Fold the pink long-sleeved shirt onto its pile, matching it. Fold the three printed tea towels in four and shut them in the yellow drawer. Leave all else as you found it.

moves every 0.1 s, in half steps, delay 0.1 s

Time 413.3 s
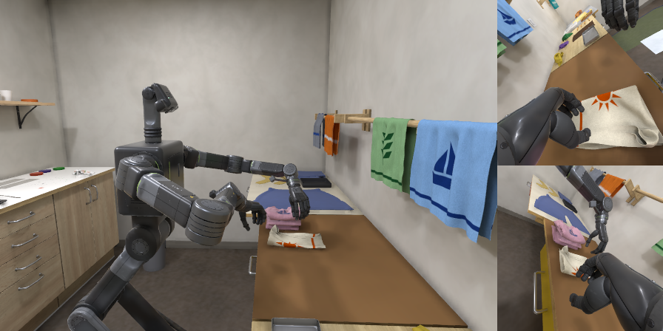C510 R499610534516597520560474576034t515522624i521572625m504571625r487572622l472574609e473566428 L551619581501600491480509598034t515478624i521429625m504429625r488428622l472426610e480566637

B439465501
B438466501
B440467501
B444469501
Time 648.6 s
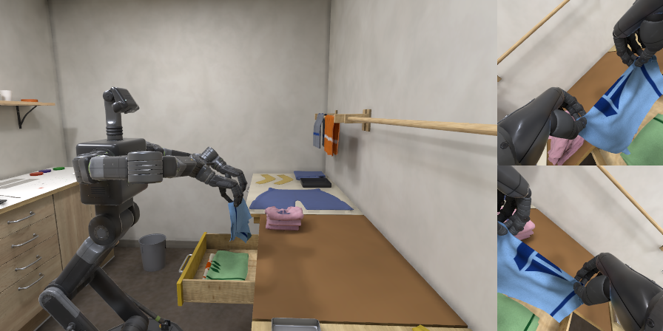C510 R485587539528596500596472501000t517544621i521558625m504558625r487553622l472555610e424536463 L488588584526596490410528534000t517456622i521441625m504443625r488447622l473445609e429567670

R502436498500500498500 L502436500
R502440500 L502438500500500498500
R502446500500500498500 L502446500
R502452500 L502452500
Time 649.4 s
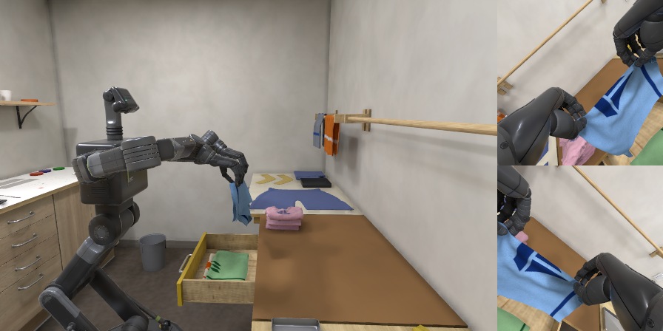C510 R486568539530595500595470501000t517544621i521558625m504558625r487553622l472555610e422527463 L489568583528595489411530534000t517456622i521441625m504443625r488447622l473445609e433558668

hold
hold
hold
R498498500
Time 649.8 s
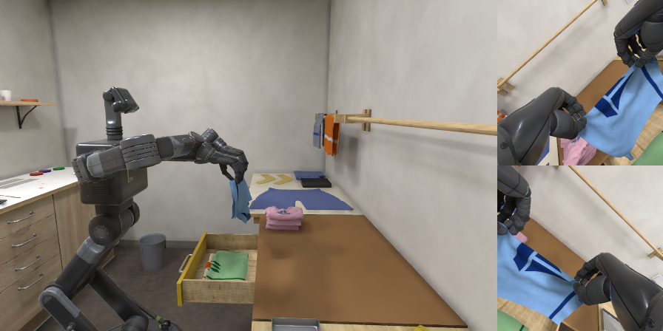C510 R486566538531595500595469501000t517544621i521558625m504558625r487553622l472555610e422526463 L489566583529595488411531533000t517456622i521441625m504443625r488447622l473445609e433557668

hold
hold
L496498498
hold
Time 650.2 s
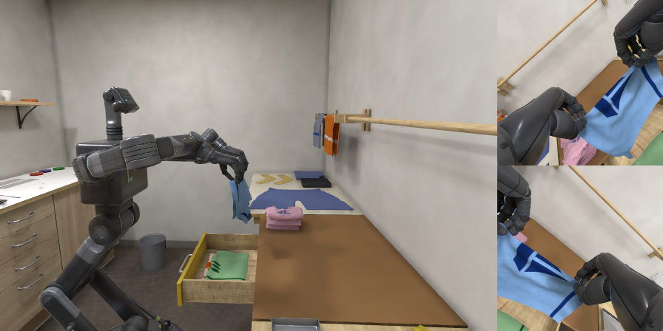C510 R487566539531595500595469501000t517544621i521558625m504558625r487553622l472555610e422526463 L489566583529595488411531533000t517456622i521441625m504443625r488447622l473445609e433557668

hold
hold
hold
hold
hold
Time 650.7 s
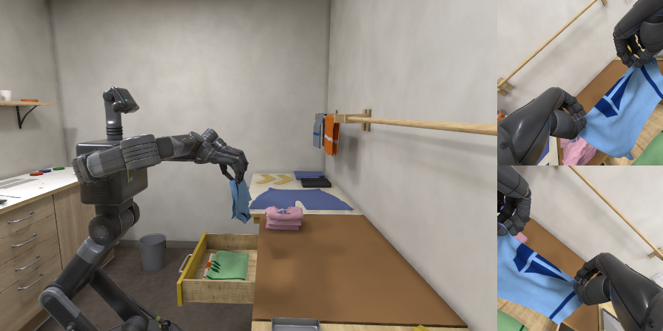C510 R487566539531595500595469501000t517544621i521558625m504558625r487553622l472555610e422526463 L489566583529595489411531533000t517456622i521441625m504443625r488447622l473445609e433557668

hold
hold
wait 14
B502499500
B510494500
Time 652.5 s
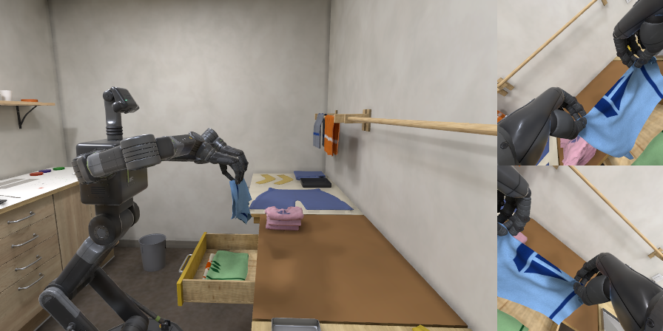C510 R487566539531595500595469501000t517544621i521558625m504558625r487553622l472555610e422526463 L489566583529595488411531533000t517456622i521441625m504443625r488447622l473445609e433557668

B522485501
B535477502
B544471502
B549468502
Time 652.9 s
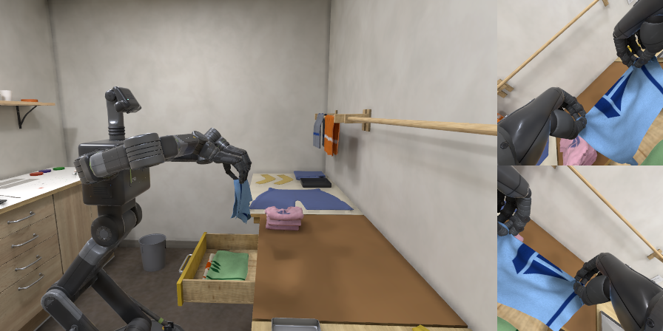C510 R493565534531595499595469501000t517544621i521558625m504558625r487553622l472555610e430526457 L495565579529595488411532533000t517456622i521441625m504443625r488447622l473445609e441557662

B550467502
B547470502
B540474502
B529481501
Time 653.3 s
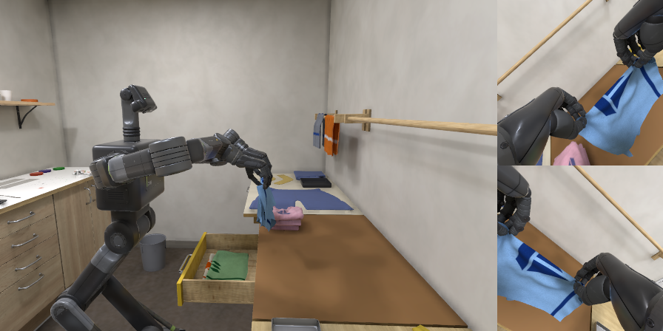C510 R515566519531595500595469501000t517544621i521558625m504558625r487553622l472555610e450526443 L517566563529595489411531533000t517456622i521441625m504443625r488447622l473445609e459557648

B517489500
hold
hold
hold
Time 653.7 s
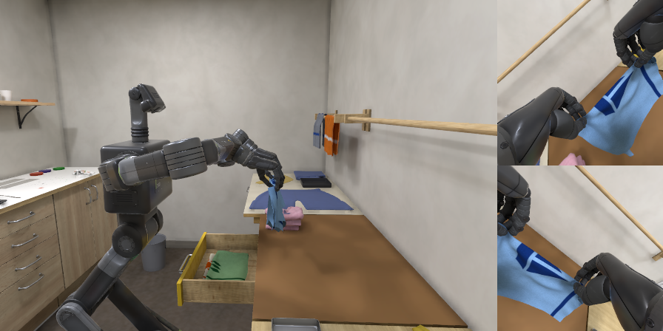C510 R522566513531595500595469501000t517544621i521558625m504558625r487553622l472555610e458526437 L524566557529595489411531533000t517456622i521441625m504443625r488447622l473445609e467557643

hold
hold
hold
hold
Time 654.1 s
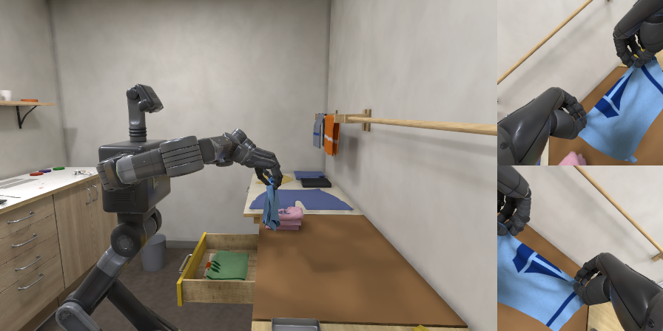C510 R521566514531595500595469502000t517544621i521558625m504558625r487553622l472555610e458526438 L524566559529595489411531533000t517456622i521441625m504443625r488447622l473445609e467557643

hold
hold
hold
hold
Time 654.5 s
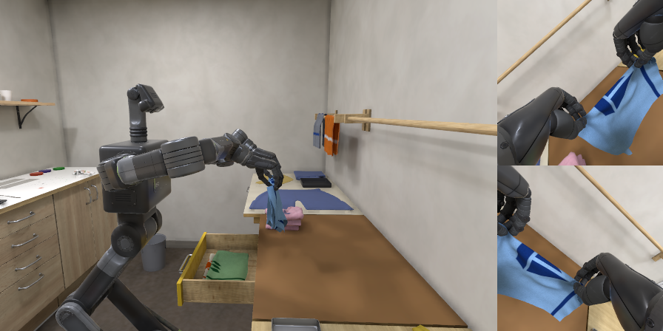C510 R522566514531595500595469502000t517544621i521558625m504558625r487553622l472555610e458526438 L524566558529595489411531533000t517456622i521441625m504443625r488447622l473445609e467557643

hold
hold
hold
hold
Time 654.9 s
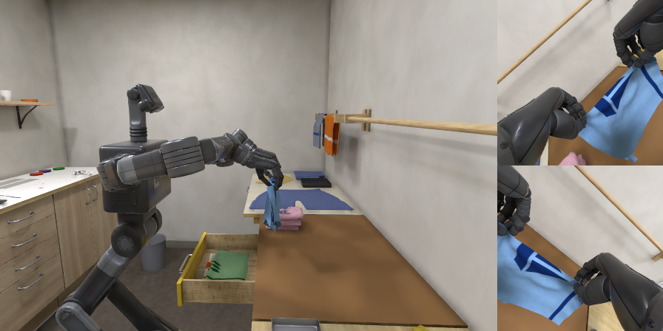C510 R522566514531595500595469501000t517544621i521558625m504558625r487553622l472555610e458526438 L524566558529595489411531533000t517456622i521441625m504443625r488447622l473445609e467557643

hold
hold
R506496498 L506496498
R514496495 L514496495
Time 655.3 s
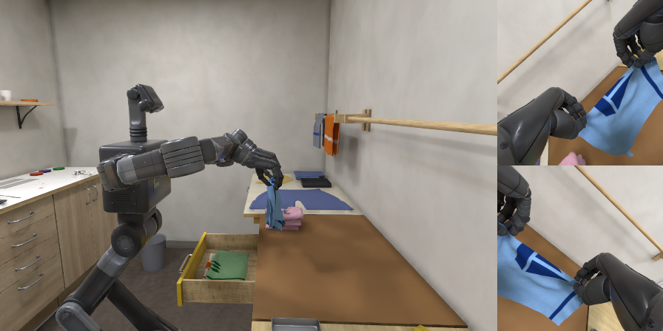C510 R522566514531595500595469502000t517544621i521558625m504558625r487553622l472555610e458526438 L524566558529595489411531533000t517456622i521441625m504443625r488447622l473445609e467557643

R524496492500500498500 L524496492500500498500
R527496490 L527496490
R531496490 L531496490
R535494488500500496500 L535494488500500496500
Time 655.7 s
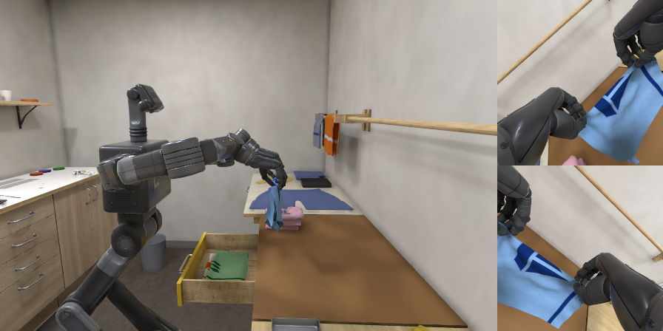C510 R526566513531595500595469502000t517544621i521558625m504558625r487553622l472555610e458527438 L528566557529595489411531532000t517456622i521441625m504443625r488447622l473445609e468557641

R541496487 L541494487
R545496487502500496500 L545494487
R549496487502500496500e507504508 L549494485498500496500
R553496486e509504511 L553496486
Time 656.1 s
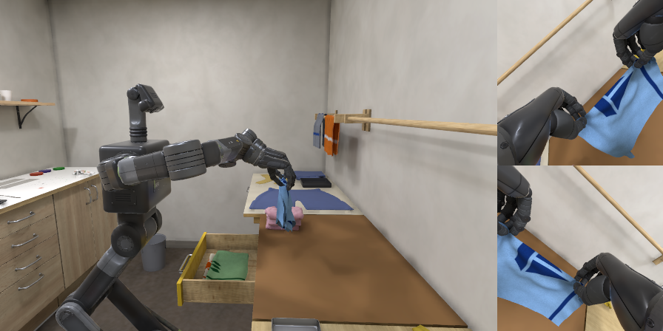C510 R534565510533594500594467502000t517544621i521558625m504558625r487553622l472555610e459528438 L536565555531595489411533533000t517456622i521441625m504443625r488447622l473445609e471557637

R559496486500500496500e511502515 L559496486498500496500
R563498488500500496500 L563496488500500496500
R565496488500500494500 L565494488500500494500
R565496490502500494500 L565496490500500494500
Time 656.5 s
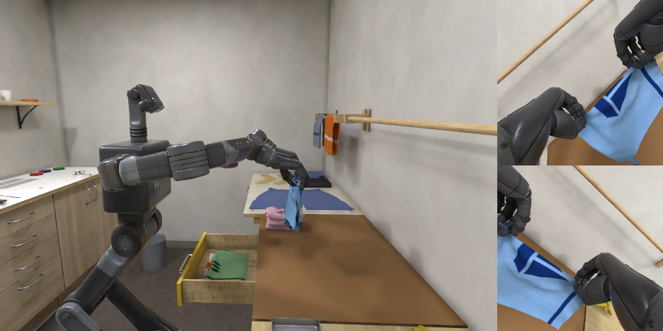C510 R545565508535594500594465501000t517544621i521558625m504558625r487553622l472555610e461529441 L547565552532594488412534532000t517456622i521441625m504443625r488447622l473445609e474556631

R566498492502500494500 L566498492498500494500
R568500493 L568498493498500494500e514492465
R574502495500500494500 L574502495498500494500e515490459
R580506497499500492500 L580506495498498494500e517490451
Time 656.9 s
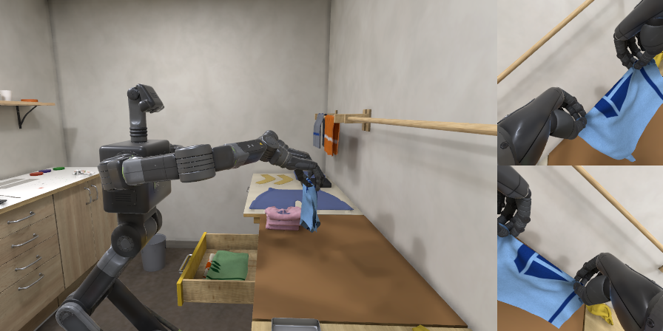C510 R559565506537593501593463501000t517544621i521558625m504558625r487553622l472555610e464532446 L561565550535593487413537532000t517456622i521441625m504443625r488447622l473445609e477556624

R582512495499500492500 L582512497498498494500
R578518495499500492500 L578516495497500492500
R562520496501500492500e523520549 L566520496497500492500
R544524497 L548524497497500492500
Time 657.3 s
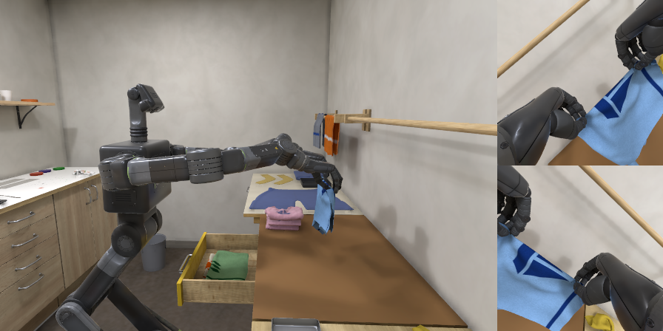C510 R574568505540591500591460502000t517544621i521558625m504558625r487553622l472555610e469535455 L577567549538592486414540531000t517456622i521441625m504443625r488447622l473445609e480554614

R522534499500500494500 L526532500
R506546500 L508544501
R496560502 L496560500
R492568501 L492570501500500498500
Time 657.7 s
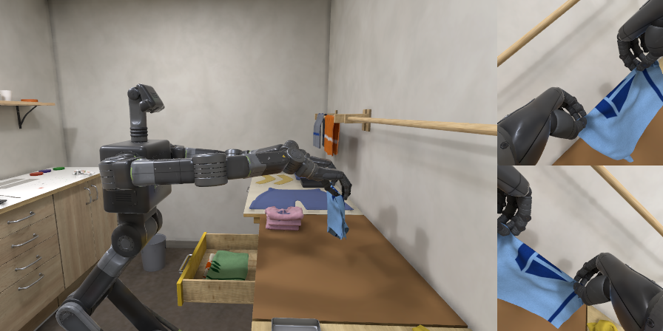C510 R581574505543590501590457502000t517544621i521558625m504558625r487553622l472555610e471539460 L584574549540590485415543531000t517456622i521441625m504443625r488447622l473445609e481556609

R484570501 L484570501
R476564500e495528486 L476566502
R464560500 L464558502
R454556501 L454556503
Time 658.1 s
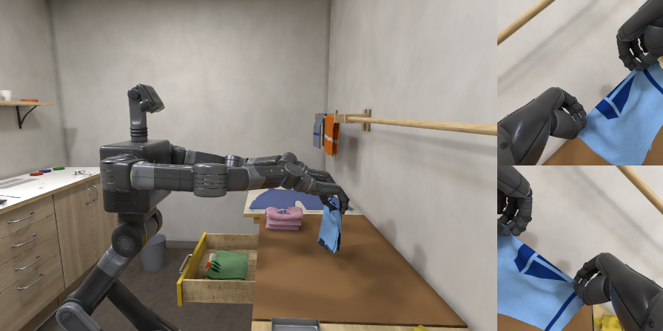C510 R579587505544590501590456502000t517544621i521558625m504558625r487553622l472555610e471546458 L582587549541590485416544531000t517456622i521441625m504443625r488447622l473445609e479565612

R448554503 L450554503e480540533
R448552503 L450554503e480538533
R448548503 L450550503
R448548503 L446548502
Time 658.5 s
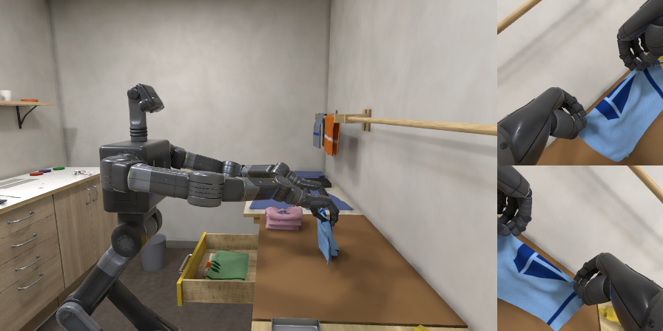C510 R570598505544590501590456502000t517544621i521558625m504558625r487553622l472555610e469551452 L573598550541590485416544531000t517456622i521441625m504443625r488447622l473445609e475572618

R446544504 L444546504
R446544504e487522481 L444544504
R444542504500502502500 L444544504500500502500
R444542504 L444540504
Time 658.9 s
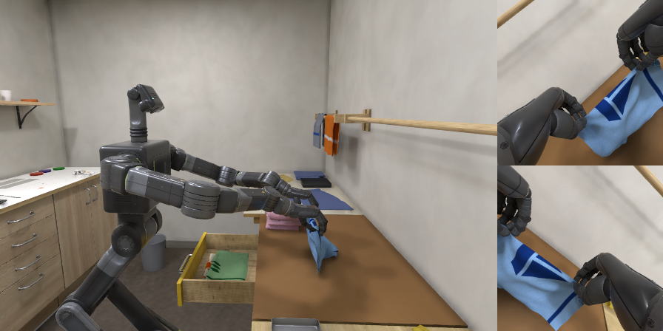C510 R560607506544590500590456502000t517544621i521558625m504558625r487553622l472555610e465557447 L563607550541590485416544531000t517456622i521441625m504443625r488447622l473445609e470580624

R442544504500500502500 L442542504
R442540504500500502500 L442540504500500502500
R442540504500500504500 L442542504
R442542504e487520487 L442542504502500504500
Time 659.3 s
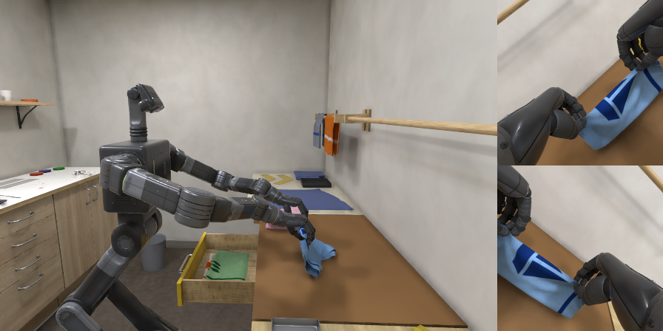C510 R550615507543590500590457501000t517544621i521558625m504558625r487553622l472555610e462562443 L553615551541590485415543531000t517456622i521441625m504443625r488447622l473445609e464587629

R444542504500500504500e487518487 L442544504502500504500
R444542502500500504500e487520489 L444544502502500504500
R446542504500500504500e487522491 L446544502502500504500e475518516
R446544504498500506500 L448542503502500506500
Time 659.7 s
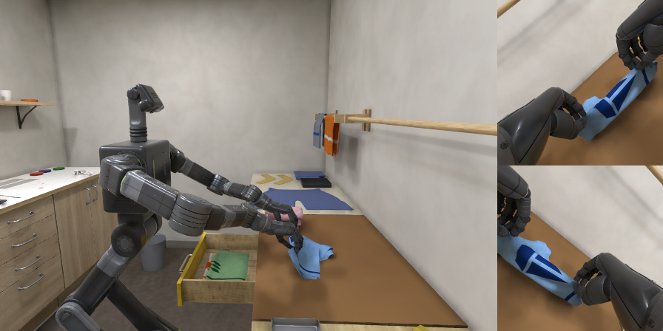C510 R539624507541591501591459501000t517544621i521558625m504558625r487553622l472555610e460566440 L542624552539591486414541531000t517456622i521441625m504443625r488447622l473445609e458593632

R448540503 L448538503
R450536503500500506500 L450536503500502506500
R454530503500500506500 L454532503502500506500
R456528503500500506500 L456528503502500506500
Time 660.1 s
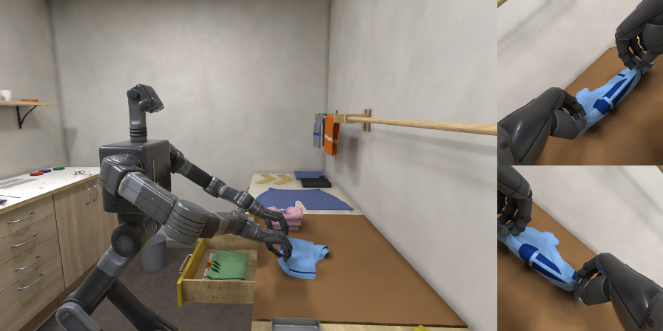C510 R529632508538592500592462501000t517544621i521558625m504558625r487553622l472555610e457570439 L532632552536592487413538532000t517456622i521441625m504443625r488447622l473445609e453596635

R460524503500500506500 L458524501502500506500
R462522503500500506500 L462522503502500506500
R468516502500500506500e496502496 L466518502502500506500
R470516502498498506500 L470516502502500506500
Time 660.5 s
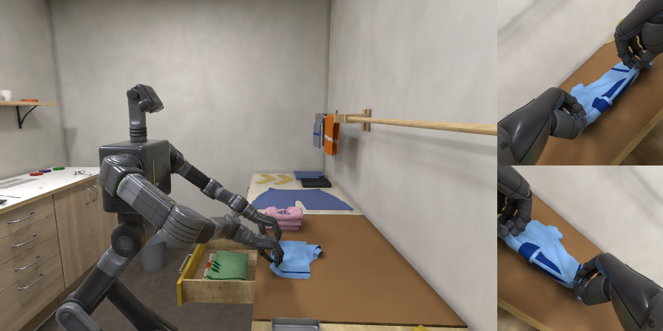C510 R522637508534594501594466501000t517544621i521558625m504558625r487553622l472555610e455574438 L524637553532594488412534532000t517456622i521441625m504443625r488447622l473445609e449598636

R476512500 L476512502
R478510501500500504500 L480510501500500504500
L486504501
R492500501
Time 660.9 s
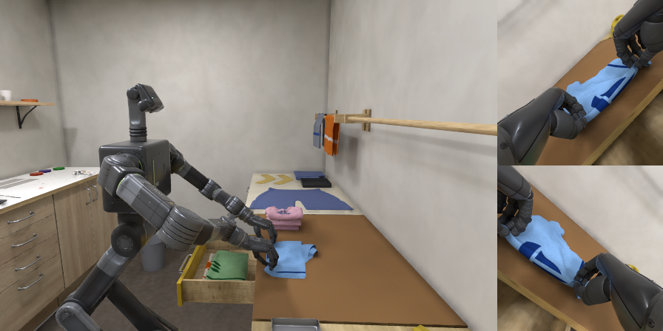C510 R517640509531595500595469502000t517544621i521558625m504558625r487553622l472555610e454574437 L519640553529595489411531533000t517456622i521441625m504443625r488447622l473445609e447599637

hold
hold
hold
hold
L498498500
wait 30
Lt500491497i499509497m500504499
Lt500493498i499508498m500503499
Lt500494498
Lt499500499i500505498m500501499r500497500l499497500
L496498500t499507501i500501499m500499500r500494500l500494500
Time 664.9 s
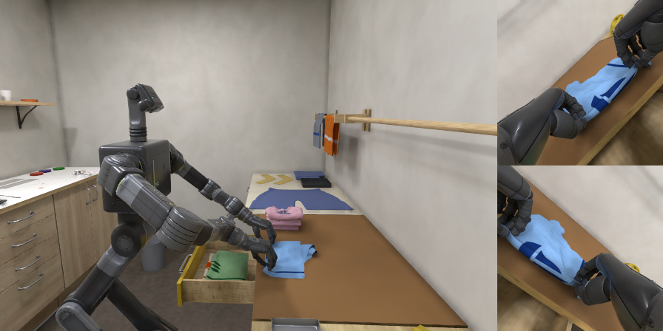C510 R516640509531595501595469501000t517544621i521558625m504558625r487553622l472555610e454574437 L519640553529595489411531532000t516456622i521442626m504443625r488447622l473445609e447600637

Lt499509502i500499500m500498500r500493500l500494500
Lt499509502l500496500
Lt500505501
Lt500504500i500496500m500497500r500497500l500497500
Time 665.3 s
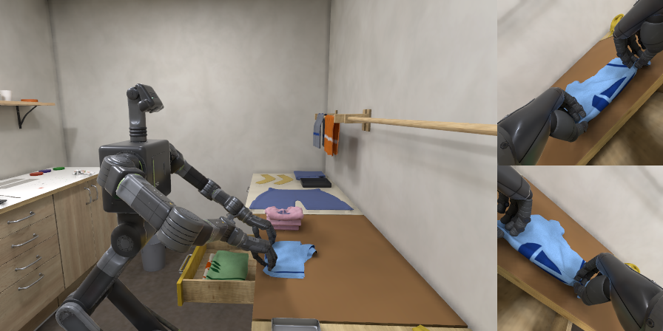C510 R516640509531595501595469501000t517544621i521558625m504558625r487553622l472555610e454574437 L518640553529595489411531532008t515465624i521441625m504441625r488441622l473439609e447600637

Ll500497500
hold
hold
L498496500t500503500i500498500m500497500r500497500l500497500
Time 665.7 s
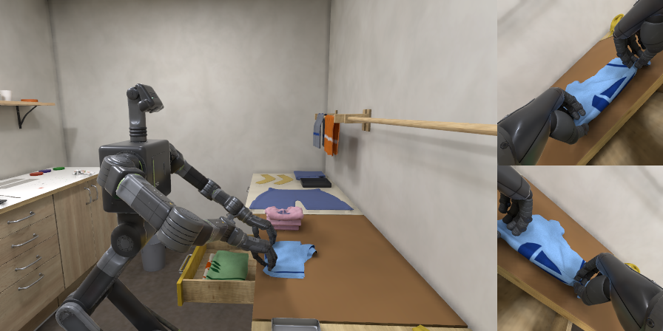C510 R516640509531595501595469501000t517544621i521558625m504558625r487553622l472555610e454574437 L518640553529595489411531532016t515468624i521438625m504438625r488438622l473436609e447600637

hold
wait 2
L496494500t500501500i500498500m500498500r500499500l500499500
L496486500502502502500
L496474500502502506500t500502500i500497500m500498500r500498500l500498500
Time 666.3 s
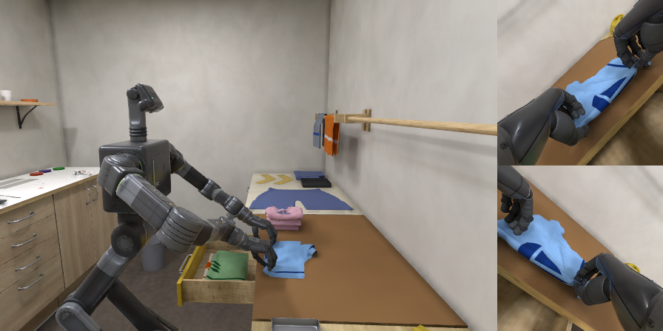C510 R516640509531595501595469501000t517544621i521558625m504558625r487553622l472555610e454574437 L518640553529595489411531532021t515471624i521436625m504435625r488435622l473433609e447600637

L498460500502502506500
L498456502502502506500t500503500i500497500m500498500r500497500l500497500e525472508
L498458502502504506500
L500466504505506508500t500503500i500498500m500498500r500497500l500497500
